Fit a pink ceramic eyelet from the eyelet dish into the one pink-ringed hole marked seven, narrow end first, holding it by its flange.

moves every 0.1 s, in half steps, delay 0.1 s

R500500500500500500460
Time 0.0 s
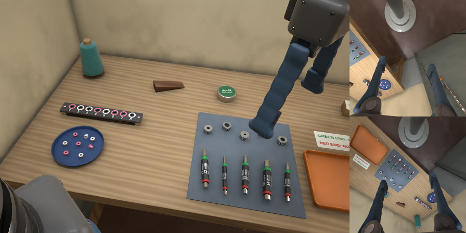C545 R548566320500600500426500433124e618518361 L483574257500600500426500432124e444528185

R493504502502500501460
R482508506502498501460
R463516515505498504500
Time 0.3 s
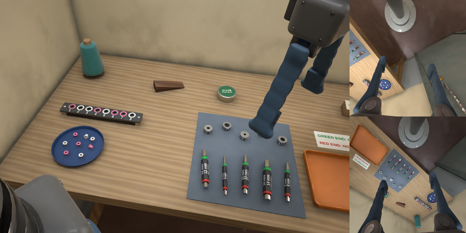C545 R548567320500600500426500433124e618518361 L483574257500600500426500432124e444528185

R444524523505496506460
R424536529507496508460
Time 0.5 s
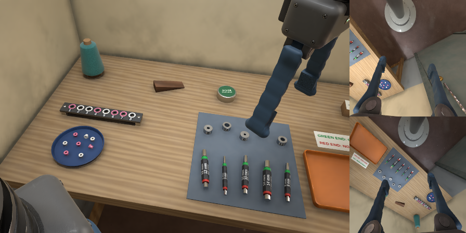C545 R545568321499600501427500432103e617518362 L483574257500600500426500432124e444528185

R404544539508494509460
R390552544508494509460
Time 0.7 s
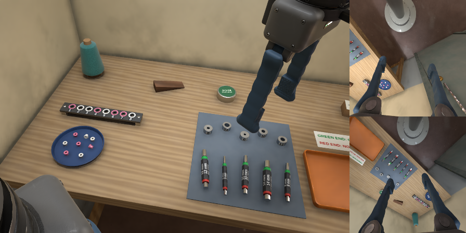C545 R540570323497600503427500431084e613518362 L483574257500600500426500432124e444528185

R383556546508494509460
R380556546507494511460
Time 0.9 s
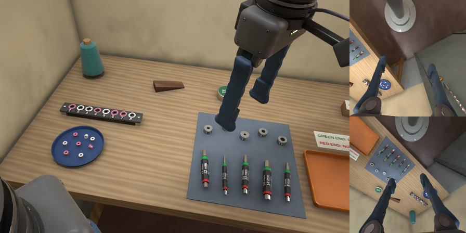C545 R531574326495600505428500430063e607519362 L483574257500600500426500432124e444528185

R380558546509494512474
R380558546509494512500
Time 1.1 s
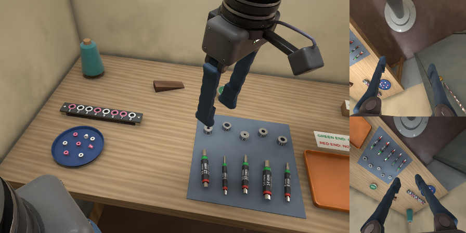C545 R522579330493600506430500429044e601521362 L483574257500600500426500432124e444528186

R382558548509494512500
R380558546509494512500
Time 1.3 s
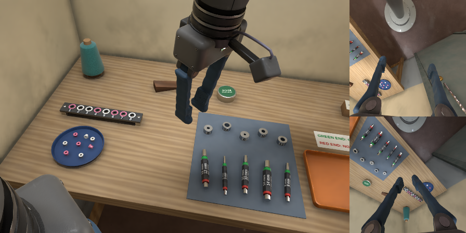C545 R512583334491599508431499428018e595523362 L483574257500600500426500432124e444528186

R382560548509494512500
R383560546510494510500
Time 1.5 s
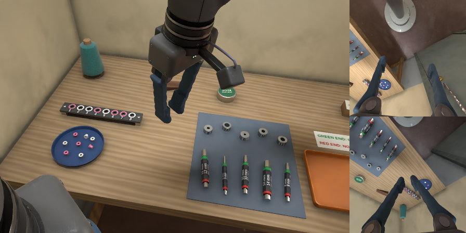C545 R502588337488599510432499427018e588526361 L483574257500600500426500432124e444528186

R383562546510494510500
R383562546510494510500
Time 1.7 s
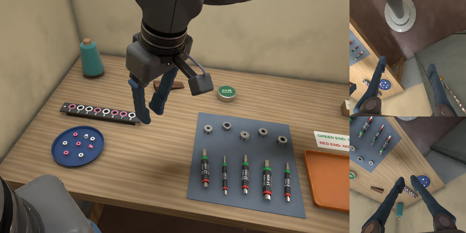C545 R493593341485598512433499426018e582528359 L483574257500600500426500432124e444528186

R383564546509494512500
R384566544509494512500
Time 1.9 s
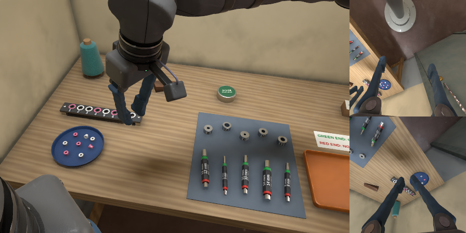C545 R483598345483598514434499425018e575531357 L483574257500600500426500432124e444528186

R386570546509494512500e423560463
R387574544509494512500
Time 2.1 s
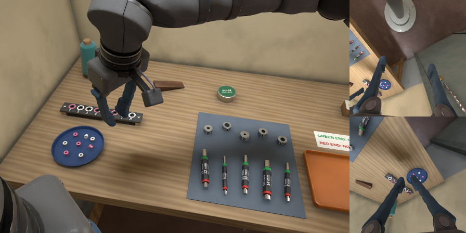C545 R474603348480597515436499423018e568535354 L483574257500600500426500432124e444528186

R390576544509494512500
R398576540510494510500
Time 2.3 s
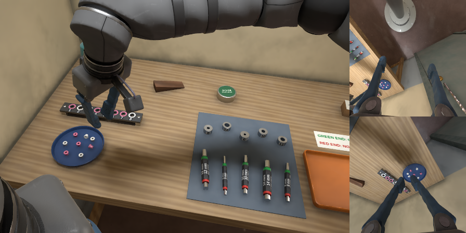C545 R467608351479596517437499423018e562540351 L483574257500600500426500432124e444528186

R409574536510494510500
R425570528510494510500
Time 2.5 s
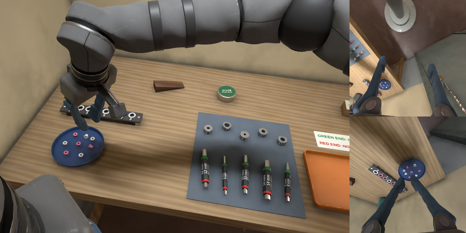C545 R456616355475595518438499421018e555545346 L483574257500600500426500432124e444528186

R442566523509496512500
R459558516509496512500
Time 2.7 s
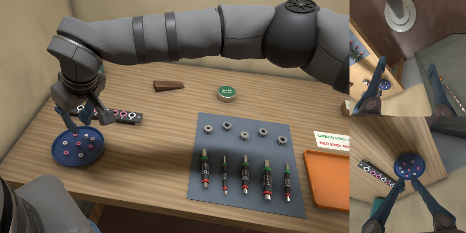C545 R449622358473594520440500420018e549550341 L483574257500600500426500432124e444528186

R474548510507496511500
R485538506
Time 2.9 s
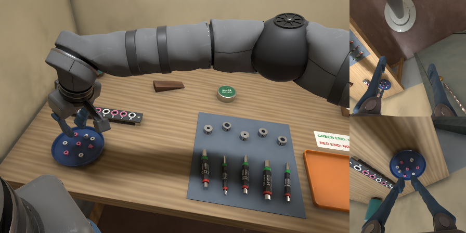C545 R445627359470593522441500420018e547553338 L483574257500600500426500432124e444528186

R492528504
R497522500
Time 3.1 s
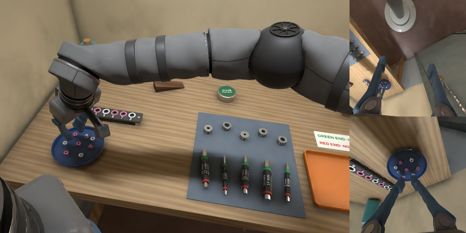C545 R444630360468592523441500419018e547556337 L483574257500600500426500432124e444528185

R500514500502500501500
R500508500
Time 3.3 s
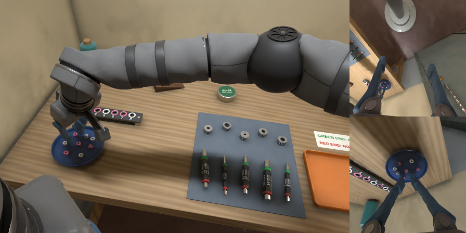C545 R443632360467592523442500419018e546557337 L483574257500600500426500432124e444528185

hold
hold
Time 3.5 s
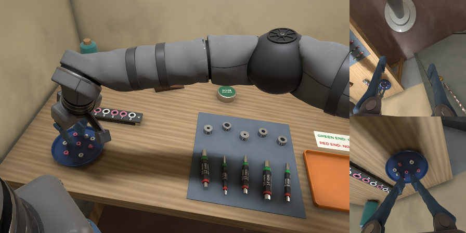C545 R443633360467591523442500419018e547558337 L483574257500600500426500432124e444528185

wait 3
R500504500
R500508500
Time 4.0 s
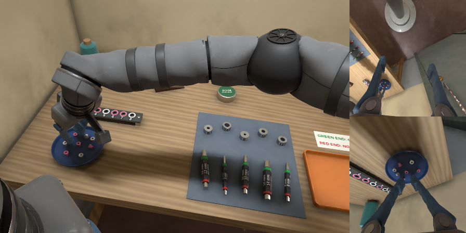C545 R443633360467591524442500419018e546558337 L483574257500600500426500432124e444528185

R500512500
R500512500
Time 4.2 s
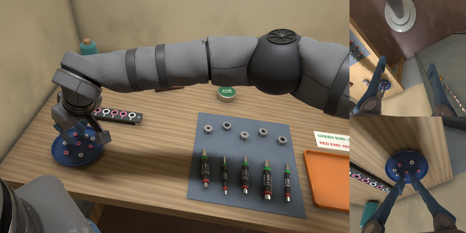C545 R443634360467591524442500419018e546558337 L483574257500600500426500432124e444528185

R500514500
R500514500
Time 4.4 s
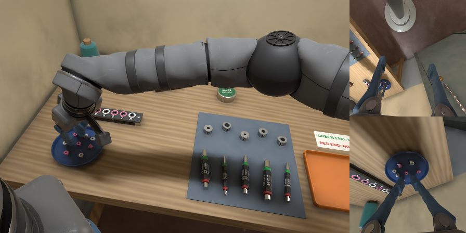C545 R443635360467591524442500419018e546559337 L483574257500600500426500432124e444528185

R500514500
R500514500
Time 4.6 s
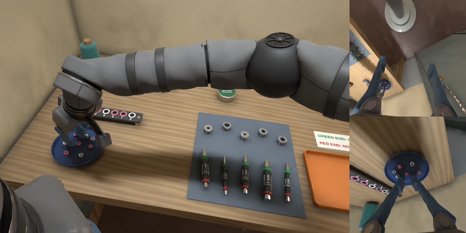C545 R443636360467591524442500419018e546559336 L483574257500600500426500432124e444528185

R500514500
R500514500
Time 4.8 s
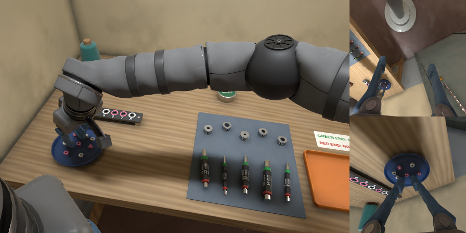C545 R443637360467591524442500419018e546560336 L483574257500600500426500432124e444528185

R500512500
R500512500
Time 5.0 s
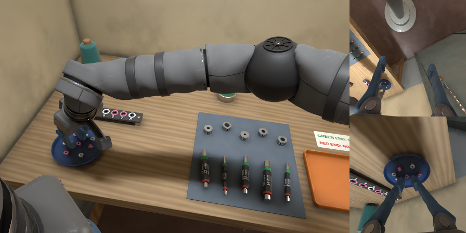C545 R443638360467591524442500419018e546561336 L483574257500600500426500432124e444528185

R500510500
R500510500
